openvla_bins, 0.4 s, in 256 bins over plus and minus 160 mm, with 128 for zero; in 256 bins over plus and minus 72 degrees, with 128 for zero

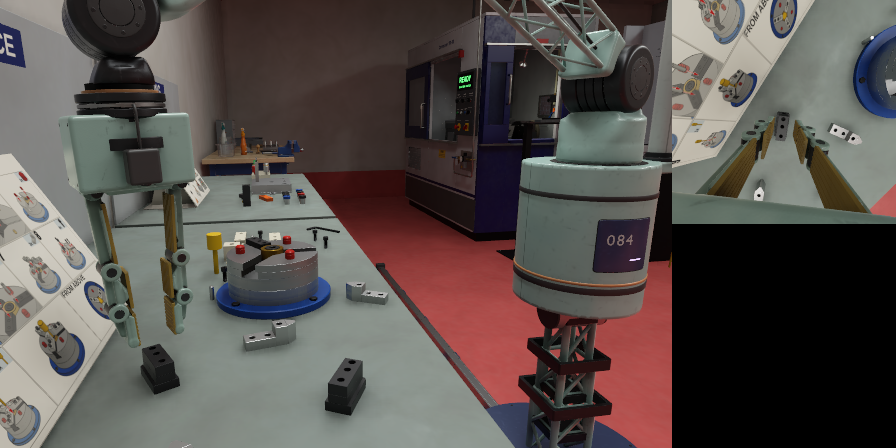R -224 114 552, 3 97 24, 80 -17 58, 39. Camera 307, -1 -98 -22

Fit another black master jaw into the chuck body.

128 130 128 128 128 128 56
